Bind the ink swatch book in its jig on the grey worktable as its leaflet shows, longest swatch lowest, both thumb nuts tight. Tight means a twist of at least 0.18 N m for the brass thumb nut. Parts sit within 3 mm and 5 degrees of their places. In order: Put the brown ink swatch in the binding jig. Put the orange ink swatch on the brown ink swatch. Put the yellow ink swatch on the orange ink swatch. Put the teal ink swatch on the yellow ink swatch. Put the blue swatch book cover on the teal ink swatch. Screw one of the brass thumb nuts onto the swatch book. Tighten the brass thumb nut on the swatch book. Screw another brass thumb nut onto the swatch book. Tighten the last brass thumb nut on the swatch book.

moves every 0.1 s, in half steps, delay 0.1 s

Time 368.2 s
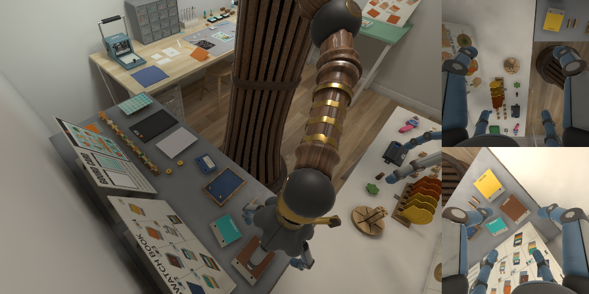C551 R539652292500600500431500428129t500426679i574500679m500574679r426500679e569553389 L639615321500600500400500498196t500610679i610500679m500390679r390500679e697562406

R499544503e488542491 L496544501e496540495
R497546503e488542491 L499546503e495542498
R497540503e491538493 L499540503e497540497
R497536503e493538492 L497536503e498538494
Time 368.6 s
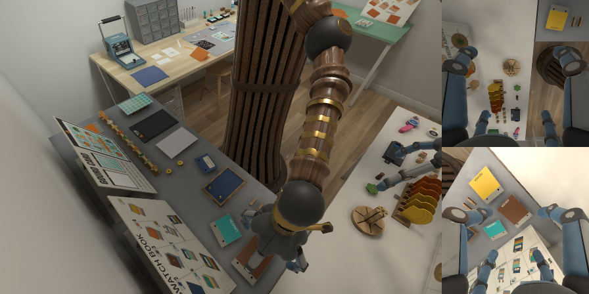C551 R539661292500600500430500428129t500426679i574500679m500574679r426500679e568560389 L640624320500600500400500498196t500610679i610500679m500390679r390500679e696569407

R499540503e491540493 L497538503e498540494
R499538503e491540493 L497538503e498538494
R497538503e491540493 L499538503e498538494
R497538503e491540493 L499538503e496538495
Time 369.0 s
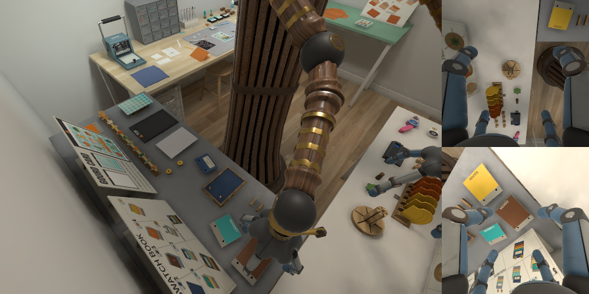C551 R539671292500600500430500428129t500426679i574500679m500574679r426500679e568571389 L639634321500600500400500498196t500610679i610500679m500390679r390500679e697580407

R499538503e491538493 L497536503e496538495
R499534503e493536492 L496534501e498536494
R497534503e493538492 L496536501e498536494
R499536503e491538493 L499538503e498538494
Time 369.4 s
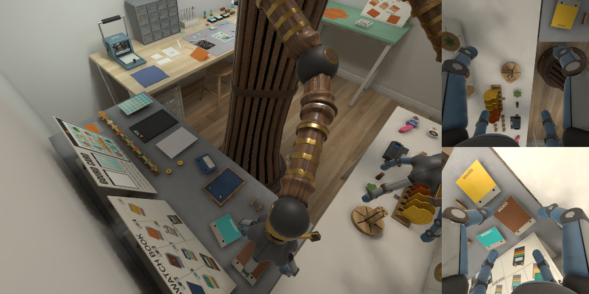C551 R539679293500600500430500428129t500426679i574500679m500574679r426500679e568578389 L639642320500600500400500498196t500610679i610500679m500390679r390500679e696587407

R499538503e491538493 L499536503e498538494
R496536501e493538492 L499534503e498538494
R496538501e491540493 L497538503e498540494
R499540503e491542493 L497540503e496540495
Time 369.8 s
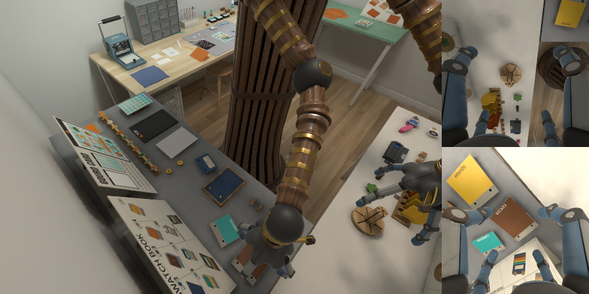C551 R539687292500600500430500428129t500426679i574500679m500574679r426500679e568586389 L639651321500600500400500498196t500610679i610500679m500390679r390500679e697596407

R499538503e494540494 L499536503e498538494
R499534503e495538493 L499534503e500536494
R499528503e498536494 L499528503e499534492
R499518503e496526495 L496520501e497526492
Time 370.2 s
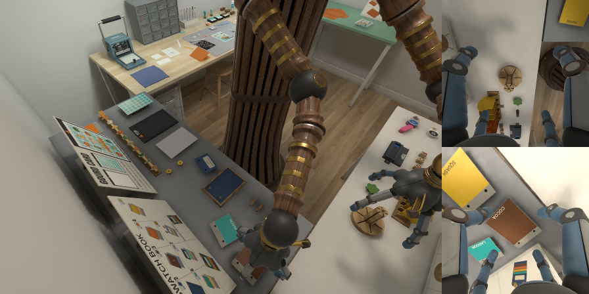C551 R539697292500600500430500428129t500426679i574500679m500574679r426500679e569598389 L640660321500600500400500498196t500610679i610500679m500390679r390500679e697606406

R497508503e494512494 L496508501e497512492
hold
hold
hold
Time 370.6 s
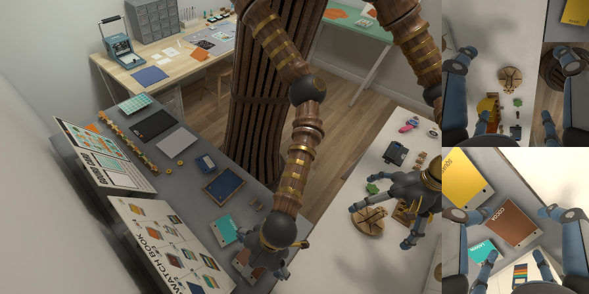C551 R539698292500600500430500428129t500426679i574500679m500574679r426500679e569599389 L639661320500600500400500498196t500610679i610500679m500390679r390500679e697608406

hold
R496508501
R493518505
R489530506
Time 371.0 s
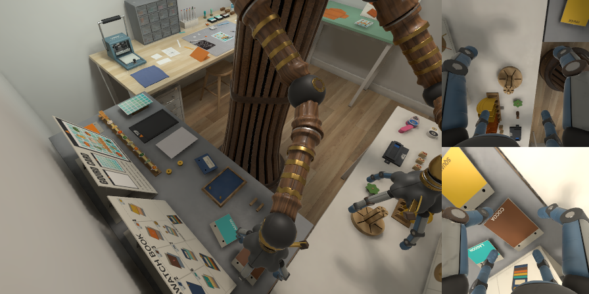C551 R538699292500600500431500428129t500426679i574500679m500574679r426500679e568599389 L639661321500600500400500498196t500610679i610500679m500390679r390500679e697608406

R489536506
R493532505
R495522504
hold
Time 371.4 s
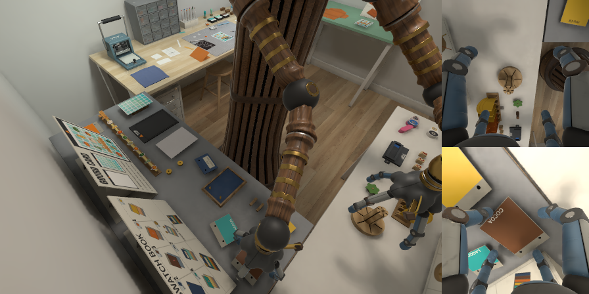C551 R537706293500600500430500428129t500426679i574500679m500574679r426500679e565603389 L639661320500600500400500498196t500610679i610500679m500390679r390500679e697608406

R499500503
Rt500502500i498500500m500498500r502500500
R498500501t500508500i492500500m500492500r508500500
Rt500501500i499500500m500499500r501500500
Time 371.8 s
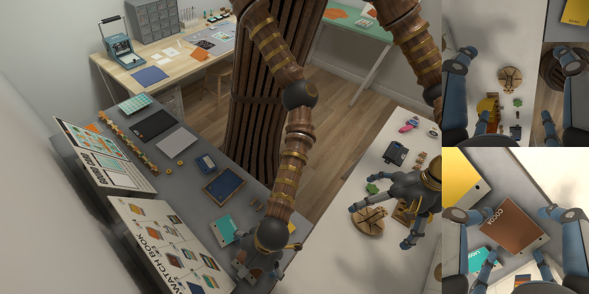C551 R537707293500600500430500428127t500427679i573500679m500573679r427500679e565603389 L639661321500600500400500498196t500610679i610500679m500390679r390500679e697608406

Rt500504499i494500499m500493499r506500499
Rt500505499i494500499m500492499r506500499
Ri493500499r507500499
Rt500505500i494500500m500493500r506500500
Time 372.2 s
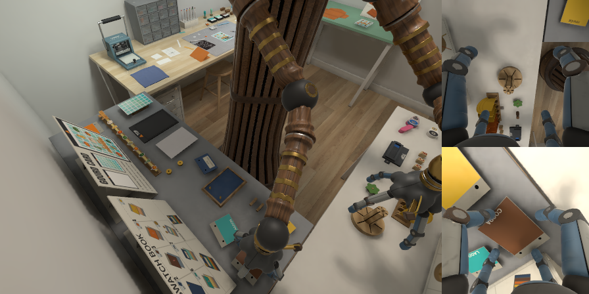C551 R537707293500600500430500428114t500433678i565500678m500567678r435500678e565603389 L639661321500600500400500498196t500610679i610500679m500390679r390500679e697608406

Ri496500500r504500500
Rt500503500
R497498503
R498486507
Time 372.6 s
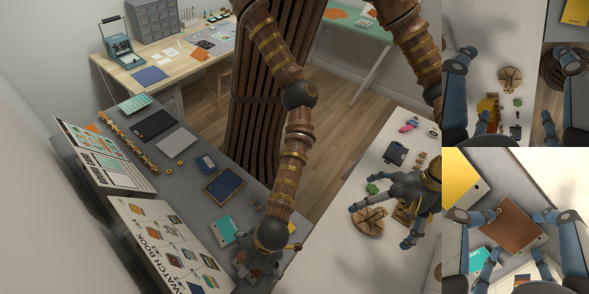C551 R537707293500600500430500428114t500433679i562500678m500566679r438500678e565603389 L639661321500600500400500498196t500610679i610500679m500390679r390500679e697608406

R497470514
R490460538e533490522
R483458566
R478470587
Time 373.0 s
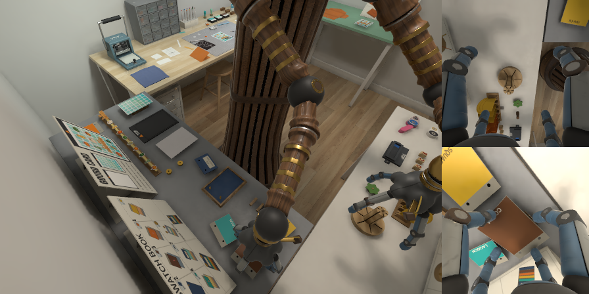C551 R536701299500600500431500428114t500433679i562500678m500566679r439500678e570602392 L639661320500600500400500498196t500610679i610500679m500390679r390500679e697608406

R474488599
R471498604e534520564
R471502604e531518561
R473502603e526518561
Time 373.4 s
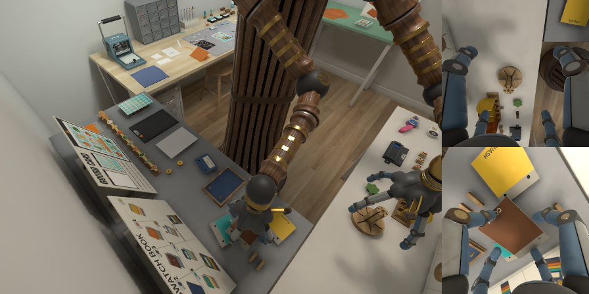C551 R531698320500600499431499428114t500433679i561500678m500566679r439500678e581606408 L639661321500600500400500498196t500610679i610500679m500390679r390500679e697608406

R473500603e522518562
R473500603e520516561
R471502604
R471502604
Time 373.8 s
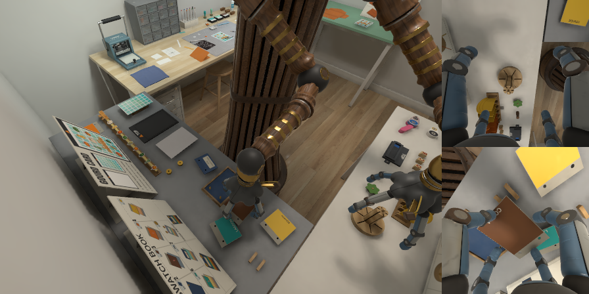C551 R525698343500600499431499428114t500433679i561500678m500566679r439500678e587610423 L639661321500600500400500498196t500610679i610500679m500390679r390500679e697608406

R473502603
R473506597
R476510587
R482516564
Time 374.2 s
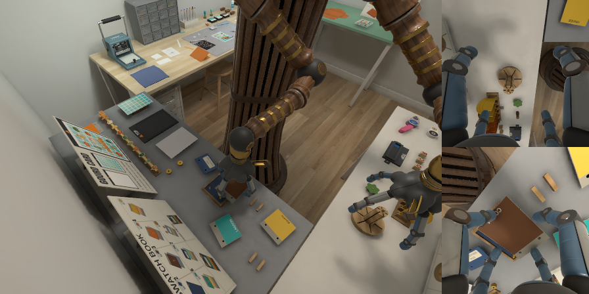C551 R520699364500600499431499428114t500433679i561500678m500566679r439500678e591613438 L639661321500600500400500498196t500610679i610500679m500390679r390500679e697608406

R490518538
R493510517
hold
R498500501
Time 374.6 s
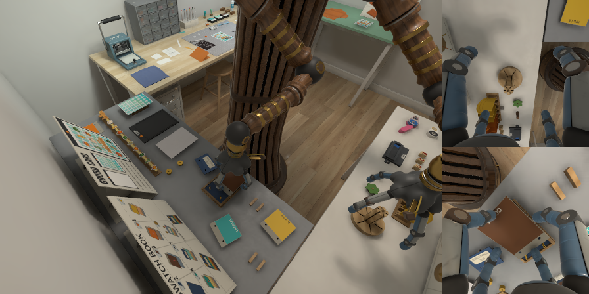C551 R518701371500600500431500428114t500433679i561500678m500566679r439500678e591614444 L639661320500600500400500498196t500610679i610500679m500390679r390500679e697608406

hold
hold
hold
R497498503
hold
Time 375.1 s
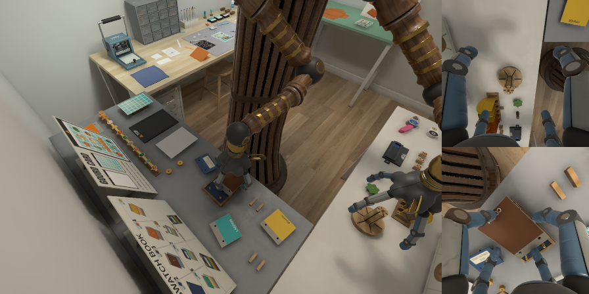C551 R518701371500600500430500428114t500433679i561500678m500566679r439500678e591614444 L639661321500600500400500498196t500610679i610500679m500390679r390500679e697608406

hold
hold
R489500498
R480502490500502500500
R469502484
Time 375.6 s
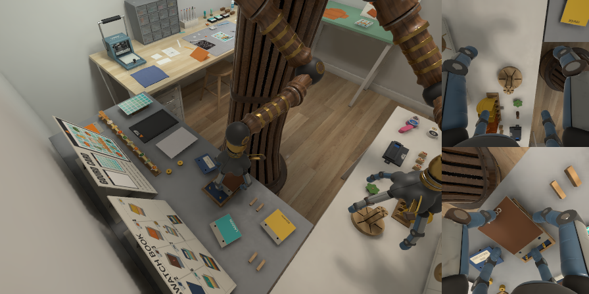C551 R517701371500600500430500428114t500433679i561500678m500566679r439500678e590615443 L639661321500600500400500498196t500610679i610500679m500390679r390500679e697608406

R463502479
R468502482497502499500
R476502487
R488502496
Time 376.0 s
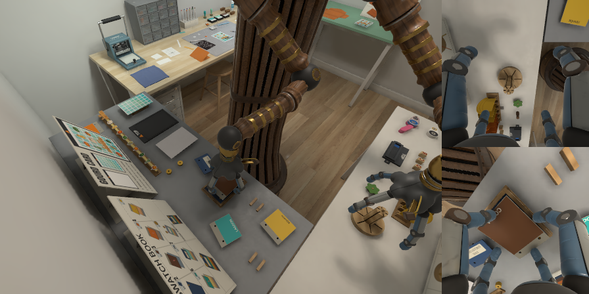C551 R511702367500600500429500429114t500433679i561500678m500566679r439500678e586618437 L639661320500600500400500498196t500610679i610500679m500390679r390500679e697608406

R496504501
R499508503
R499510503
R498510501
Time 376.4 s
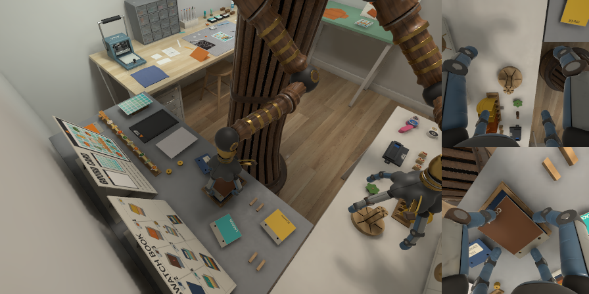C551 R509704366500600500429500429114t500433679i561500678m500566679r439500678e585619436 L639661321500600500400500498196t500610679i610500679m500390679r390500679e697608406

R498510501
R497508503
R497508503500500500500
hold
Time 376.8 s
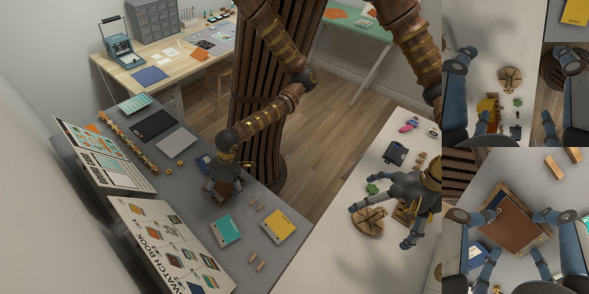C551 R509706366500600500429500429114t500433679i561500678m500566679r439500678e585619436 L639661320500600500400500498196t500610679i610500679m500390679r390500679e697608406

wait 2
Ri501500500r499500500
Rt500499500i505500500m500501500r495500500
Rt500495500i510500501m500505500r490500501
Rt500494500i511500501m500507500r489500501
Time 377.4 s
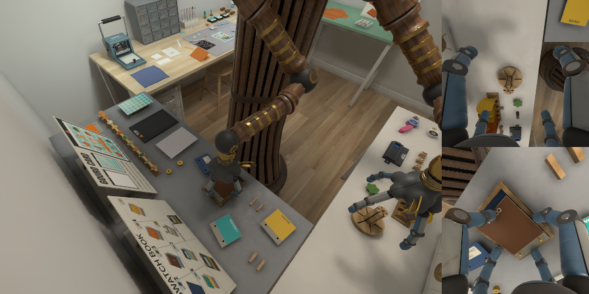C551 R509706366500600500429500429114t500433679i562500678m500566679r438500678e584619436 L639661321500600500400500498196t500610679i610500679m500390679r390500679e697608406

Ri508500500r492500500
hold
hold
hold
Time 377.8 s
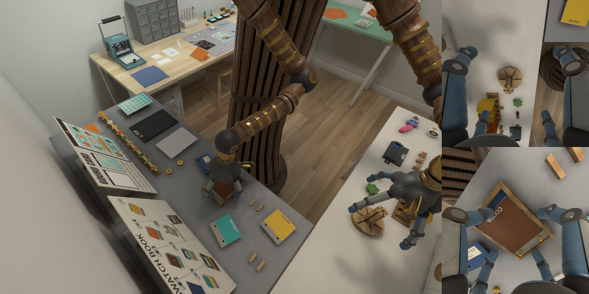C551 R509706366500600500429500429126t500427679i573500679m500573679r427500679e584619436 L639661321500600500400500498196t500610679i610500679m500390679r390500679e697608406

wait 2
R499490503
R499474503
R488458508500508500500t500505500i495500500m500495500r505500500
R471446521500518500500
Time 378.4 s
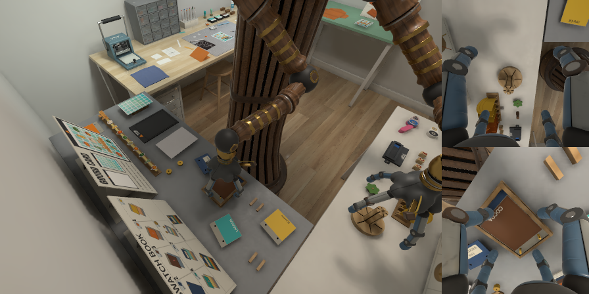C551 R509704366500600499429500429126t500427679i573500679m500573679r427500679e585619436 L639661321500600500400500498196t500610679i610500679m500390679r390500679e697608406

R448452538500532500500t500505500i495500500m500495500r505500500
R425472552502546499500t500501500i498500500m500498500r502500500
R412490562502556499500t500505500i493500500m500493500r507500500
R409498565500560500500t500501500i499500500m500499500r501500500
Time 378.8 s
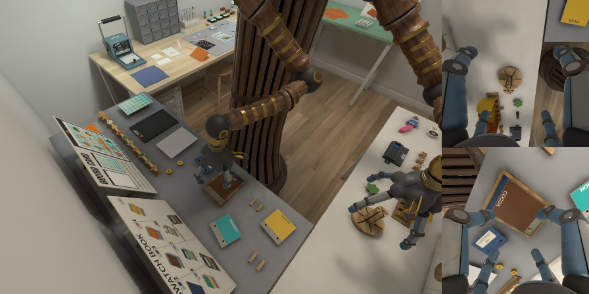C551 R496694375500600500412500453117t500432679i569500679m500568679r432500679e585615426 L639661321500600500400500498196t500610679i610500679m500390679r390500679e697608406

R407500567500560500500t500505499i494500499m500494499r506500499
R407500567502558499500t500499500i501500500m500501500r499500500
R407500567502558499500
R407500565501560502500
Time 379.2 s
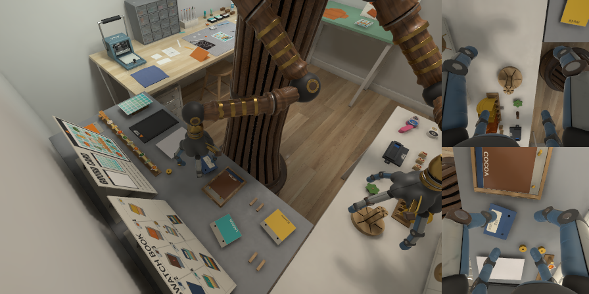C551 R479694388501600500400501492109t500436678i564500678m500564678r436500678e578615415 L639661321500600500400500498196t500610679i610500679m500390679r390500679e697608406

R407500565501560502500
R407498565501558502500
R407500567500558500500
R409500567500558500500
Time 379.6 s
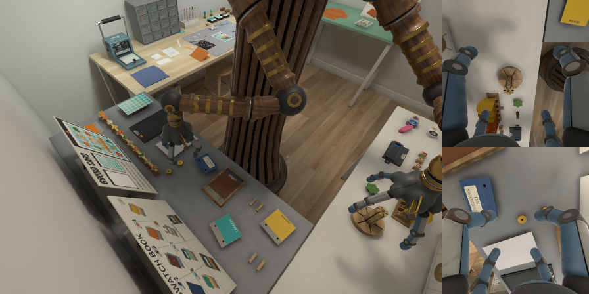C551 R458694403500600500407500538112t500434679i566500679m500566679r434500679e561617399 L639661321500600500400500498196t500610679i610500679m500390679r390500679e697608406

R407500567501558502500e398516454
R408500565503558501500e393516462
R408500565501558502500e389512468
R410500564501558502500 L499498503
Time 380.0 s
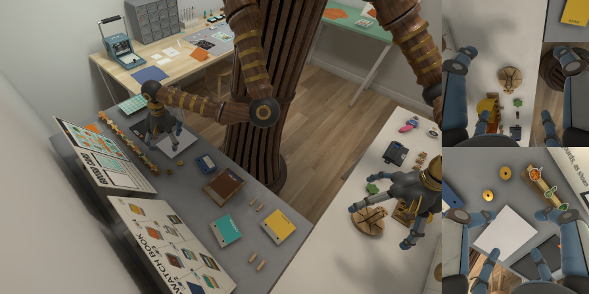C551 R438694417501600500434501575112t500434679i566500679m500566679r434500679e537621388 L639661321500600500400500498196t500610679i610500679m500390679r390500679e697608406

R412500563501556502500
R414500563501554502500e392512496
R414500563501556502500e396514506
R413498561499556503500
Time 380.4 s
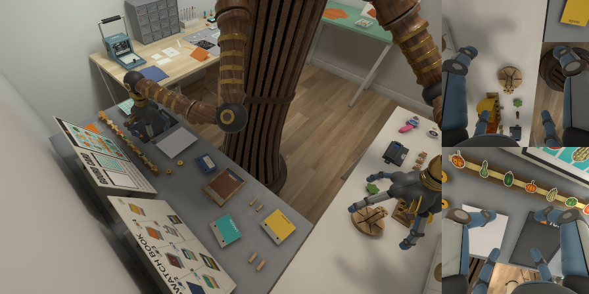C551 R419694431501600500473500596112t500434679i566500679m500566679r434500679e510623384 L639661321500600500400500498196t500610679i610500679m500390679r390500679e697608406

R412498562499556503500
R412500562501554502500
R410500558501554504500
R406498551501554504500
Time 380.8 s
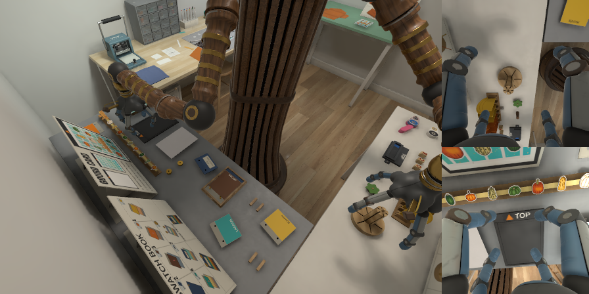C551 R397694447502600500522500598112t500434679i566500679m500566679r434500679e476621387 L639661321500600500400500498196t500610679i610500679m500390679r390500679e697608406

R401498544501552504500
R394498532501548504500
R391498516501542504500e413472531
R389496497501536504500e423472530
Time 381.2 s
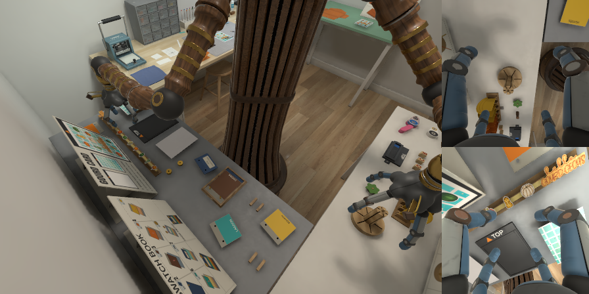C551 R378694456501600500554499584112t500434679i566500679m500566679r434500679e457615392 L639661321500600500400500498196t500610679i610500679m500390679r390500679e697608406

R392498483501530504500e428464526
R393496468499522504500
R397496461499516504500
R401498455501512504500
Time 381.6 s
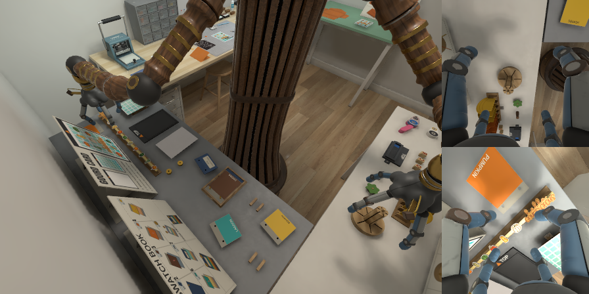C551 R353695454502600500573499568112t500434679i566500679m500566679r434500679e439607400 L639661321500600500400500498196t500610679i610500679m500390679r390500679e697608406

R410502456499510504500
R433520467499506504500
R460538476499504504500
R482542485
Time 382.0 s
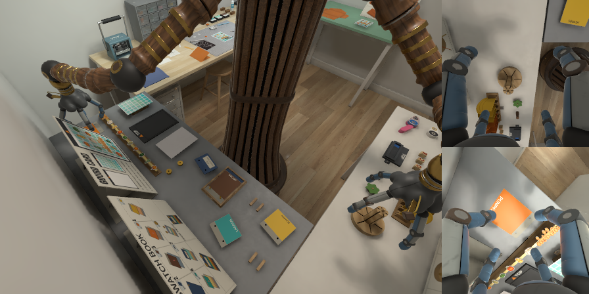C551 R334697447502600501579498561112t500434679i566500679m500566679r434500679e427602409 L639661321500600500400500498196t500610679i610500679m500390679r390500679e697608406

R497534491
R502518493
hold
hold
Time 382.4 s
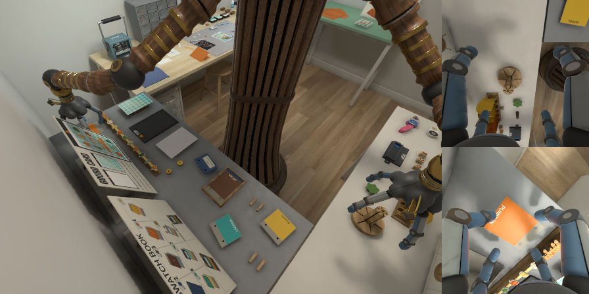C551 R331705445501600501580499560112t500434679i566500679m500566679r434500679e425604413 L639661321500600500400500498196t500610679i610500679m500390679r390500679e697608406

hold
hold
hold
R503496501
R504496501
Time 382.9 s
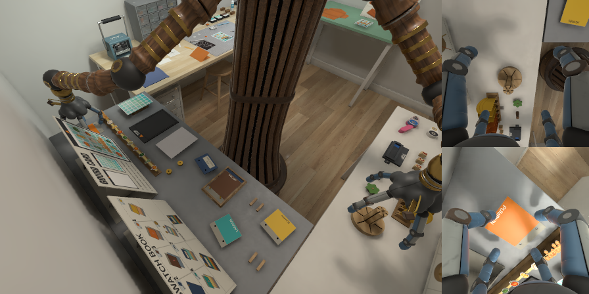C551 R331705445500600500579500561112t500434679i566500679m500566679r434500679e426604413 L639661321500600500400500498196t500610679i610500679m500390679r390500679e697608406

hold
hold
R501500502
R500508500
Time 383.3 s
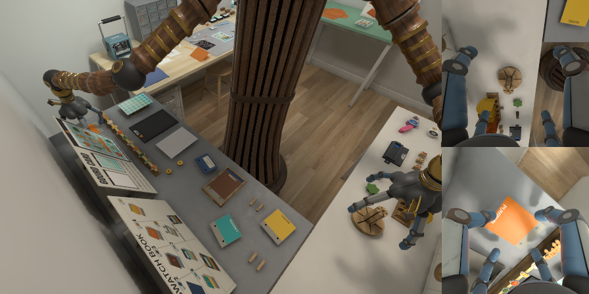C551 R332705445500600500579500561112t500434679i566500679m500566679r434500679e426604413 L639661321500600500400500498196t500610679i610500679m500390679r390500679e697608406

R499518498497498499500
R499522498
R500520500e494500508
R500510500
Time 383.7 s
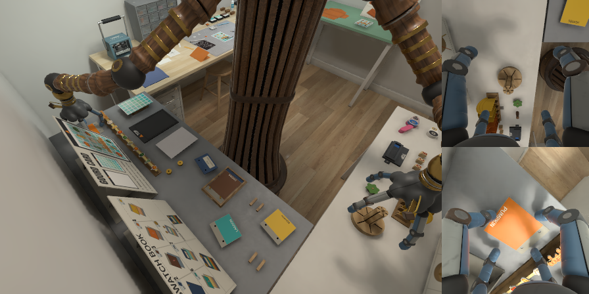C551 R331709444501600500579500561112t500434679i566500679m500566679r434500679e425605415 L639661321500600500400500498196t500610679i610500679m500390679r390500679e697608406

R500500500
hold
Rt500503500i497500500m500497500r503500500
Rt500508500i492500500m500492500r508500500
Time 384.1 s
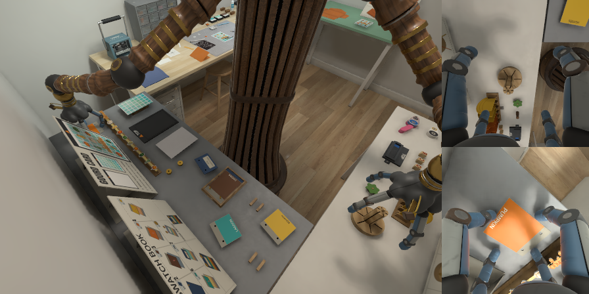C551 R331710444500600500579500561112t500434679i566500679m500566679r434500679e424604416 L639661321500600500400500498196t500610679i610500679m500390679r390500679e697608406

Rt500501500i498500500m500498500r502500500
Rt500504499i493500499m500493499r507500499
Rt500505499i493500499m500493499r507500499
hold
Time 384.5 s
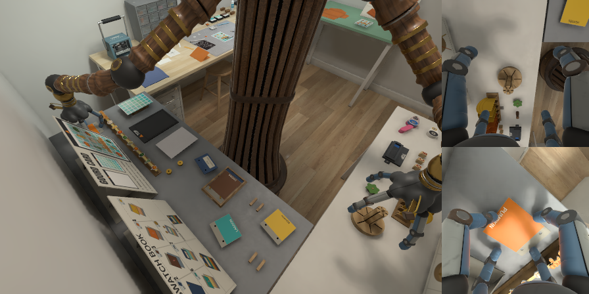C551 R331710444500600500579500561102t500439678i561500678m500560679r440500678e424604416 L639661321500600500400500498196t500610679i610500679m500390679r390500679e697608406

Rt500504500
hold
hold
R503482501
R503464503
